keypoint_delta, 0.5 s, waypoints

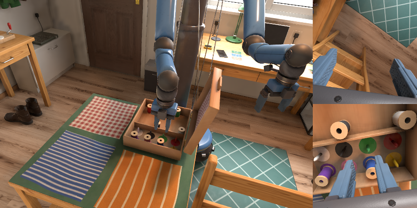R 70 597 605, 0 100 -3, 96 0 -27, 36. L 487 470 618, 0 100 0, 99 0 13, 94. Base. Camera 1465, 5 62 79, 100 -8 0

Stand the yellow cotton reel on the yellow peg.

R511502662491497477491497477 L500500501499499499499499499
